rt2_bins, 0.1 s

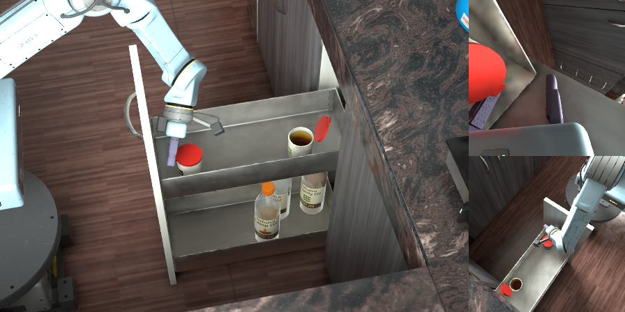R 511 -71 495, -30 -70 -64, 0 -68 74, 72. Camera 482 -1119 1869, 10 60 -80, 98 -19 -2

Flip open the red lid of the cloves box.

0 128 128 133 128 128 128 0
